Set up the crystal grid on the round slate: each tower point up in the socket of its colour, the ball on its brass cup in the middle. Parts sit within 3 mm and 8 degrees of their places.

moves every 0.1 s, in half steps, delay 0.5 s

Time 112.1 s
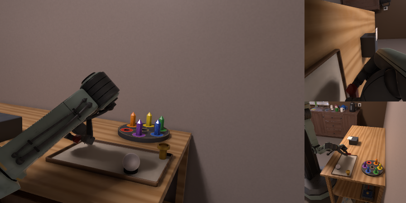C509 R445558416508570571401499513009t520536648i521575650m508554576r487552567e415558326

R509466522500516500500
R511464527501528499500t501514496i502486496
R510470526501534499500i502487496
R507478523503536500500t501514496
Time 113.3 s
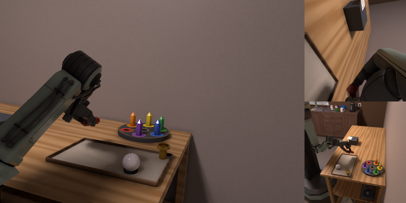C509 R450547426537570561417495556008t520537648i521574650m508554576r487552567e412558327

R510492520509530519500
R510492520507528520500
R512492522507528523500
R513494521509526525500
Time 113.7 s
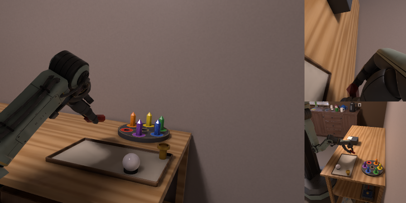C509 R452545430543572554434485573008t520537648i521574650m508554576r487552567e410558326

R513494521509524525500
R513494521509524525500
R513496521510524526500
R513496521510524526500
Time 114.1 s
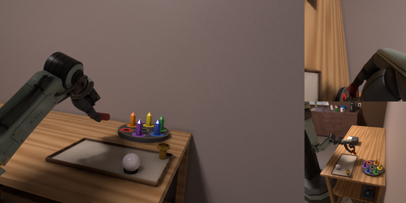C509 R455543435543576548455472585008t520537648i521574650m508554576r487552567e409558327

R513496521508522527500
R513494521508522527500
R515496519508522527500
R513496518508522527500
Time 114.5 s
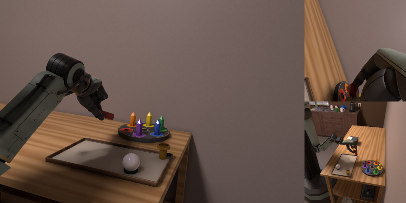C509 R458543439536581545479459589008t520537648i521574650m508554576r487552567e410558329

R515494519510522529500
R513496521510520529500
R515498519508520527500
R515496519508522527500
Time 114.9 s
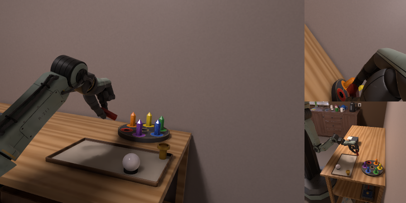C509 R460542444526585545505452588008t520537648i521574650m508554576r487552567e412557332

R515496519508522527500
R513498518508522527500
R512498519508522527500
R513496521508524527500
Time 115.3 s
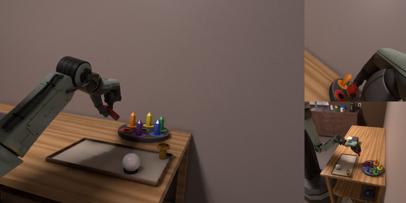C509 R463541449514587548530450581008t520537648i521574650m508554576r487552567e414556335

R513496518507524526500
R513496518507524526500
R512498519509526525500
R512500519507526523500
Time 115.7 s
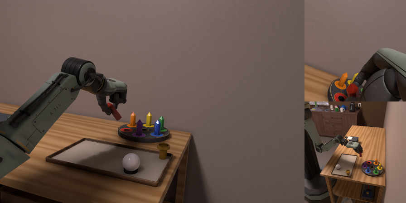C509 R466541454502585553556456570008t520537648i521574650m508554576r487552567e415555339

R512500519507528523500t500514496i502488496
R512500519507528523500
R512500519506530522500
R510502520505530520500
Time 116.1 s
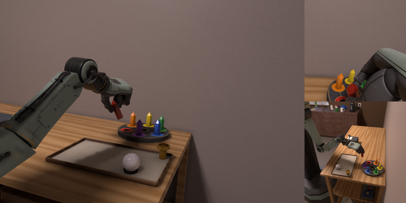C509 R468540458496582557574464556008t520537648i521574650m508554576r487552567e416554343

R509502519505532517500
R509504519503532516500
R510506520504534513500
R509510522504534513500
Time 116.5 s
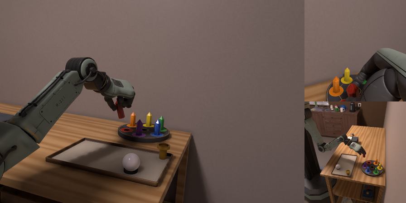C509 R471540463494577563592479534008t520537648i521574650m508554576r487552567e417552348

R510514523502534511500
R511520525502532509500
R510534523500526506500
R509542519500518503500
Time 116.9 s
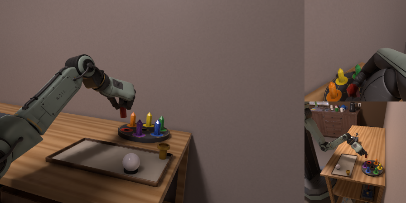C509 R474541467500575566599489513008t520537648i521574650m508554576r487552567e416549355

R504534510
R501522504500502500500
R500512500t502512497i501490498
Rt501507498i500495499
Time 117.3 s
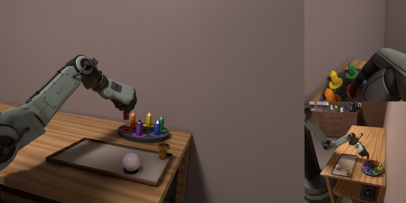C509 R477546473512574566599497486008t519537648i521574650m508554576r487552567e415545362

Rt501506499i500496499r500499500
Rt501507498i501493498
Rt501509498i501491498
R501504499500494500500t501511497i501489497
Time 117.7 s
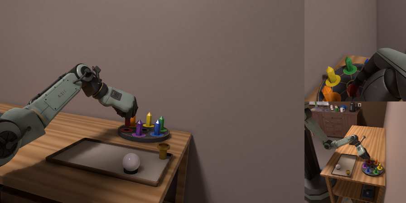C509 R478552474514574566598498482008t519537648i521574650m508554576r487552567e415545363

R503508500500488500500t501512497i502488497
R501510501499486499500t501513496i502487496
R500510500499486499500
R500510497500490500500t501514496i502486496
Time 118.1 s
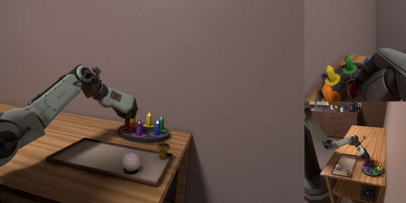C509 R477552474514574566598498482008t520537648i521575650m508554576r487551567e415545363

R500508497
R500506500
R499508501
R499508501
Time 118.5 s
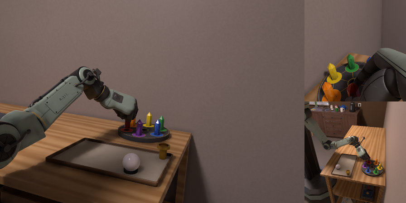C509 R478554475509574566599497490008t520537648i521575650m508554576r487551567e416546360

R500506500
hold
hold
R500500500
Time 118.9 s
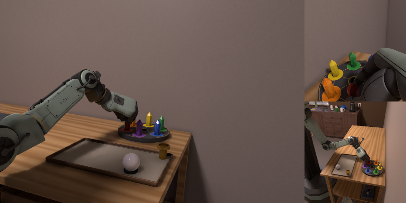C509 R478556474506574567600497493007t520537648i521575650m508554576r487551567e416547359

hold
hold
R500504500
R500508500
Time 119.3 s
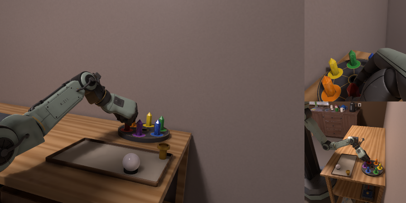C509 R478557475506574567600497493007t520537648i521575650m508554576r487551567e416547359

R499506499
R499504499t501511497i502490497
Rt500504499i500496499
Rt500499500i500501500
hold
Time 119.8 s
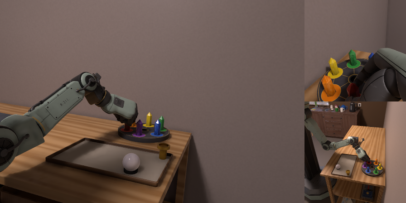C509 R478558475506574567600497493007t520537648i521575650m508554576r487551567e416547359

Rt500499500i500501500
Rt500499500
Rt500497500i499503500
Rt500495500i499505500m500499503r500499503
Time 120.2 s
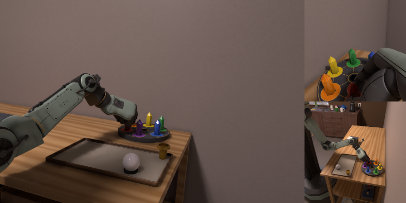C509 R477559475506574567600497493009t520537648i521576650m508554576r487551567e416547358

Rm500500505r500498507
Rt500498500m500497507r500498509
Rm500499508r500498508
Rm500500505r500499505
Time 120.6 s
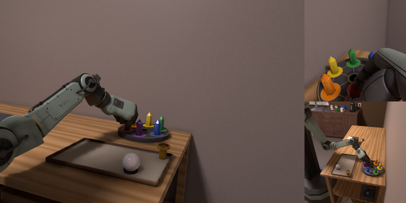C509 R477559474506574567600497493011t519535648i521577650m508554576r487551567e416547358

R500498500m500501505r500500503
R500490497
R500476492r500500501
R505454482m500500502
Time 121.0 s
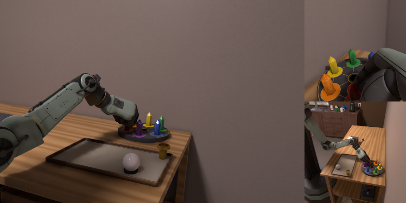C509 R477559474506574567600497493016t519531648i520582651m508551583r487549576e416547358

R509438471500498497500
R513436461498492489500
R518446457495484480500t500498500i500501499
R518462463496480474500t500495500i500504499
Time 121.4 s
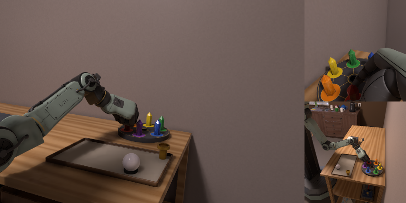C509 R477556474506574567600497493017t519531648i520582651m508552588r487549579e416547358

R516476470494478470500t500492500i499508499
R514484474494480470500t500491500i499509500
R513486475493482471500
R513488475492482470500
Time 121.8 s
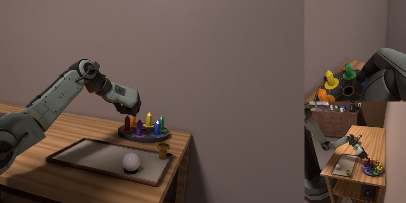C509 R481542465509575566599486502018t519530648i520582650m508552589r487548579e417549355

R513492472489482470500
R516492472487482471500
R514494474486482470500
R514494474485484471500
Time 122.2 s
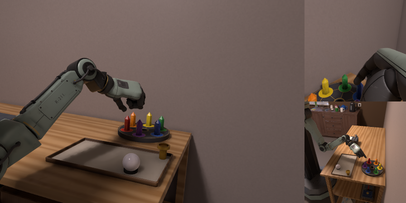C509 R484538459515575564593467516031t519522648i519591650m508552589r487548579e416552348

R514496474482486474500
R515496475480486475500
R515498475477486475500
R515498475474486477500
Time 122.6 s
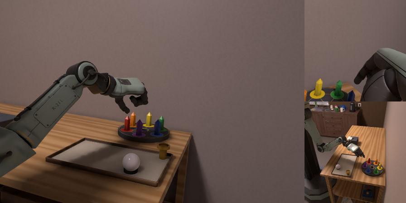C509 R488537452526577558577447535032t519521648i519592650m508552589r487548579e416554341

R515498475474484480500
R515498475473486482500
R515498475471486483500
R515500475470486484500
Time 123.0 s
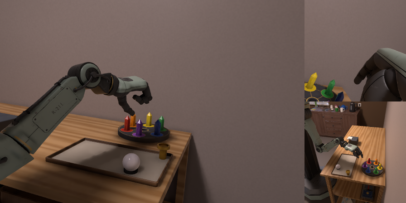C509 R491536447535579550563441550032t519521648i519592650m508552589r487548579e416555338

R515500475470486484500
R515502475470484487500
R517502477469484490500
R517502477469486490500
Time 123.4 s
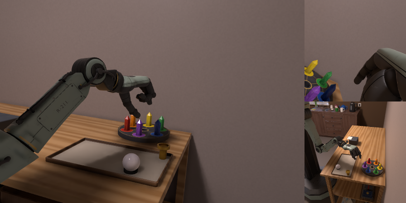C509 R495536440543583535546447571032t519521648i519592650m508552589r487548579e419554339

R515504475468484491500
R515506475466484493500
R515508475466484493500
R517510474469482493500
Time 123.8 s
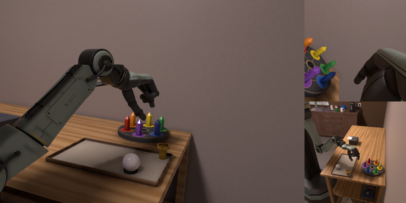C509 R499536434547585522533459585032t519521648i519592650m508552589r487548579e423552342

R520512471472482496500
R520516468476486497500
R519520467482490498500
R514518474489494499500
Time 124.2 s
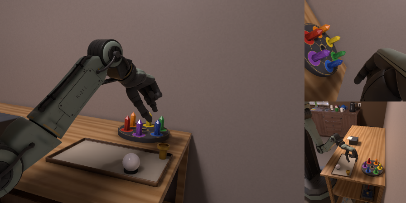C509 R502538428552585507520480596032t519521648i519592650m508552589r487548579e429550345

R509514483494498500500
R505508493
hold
hold
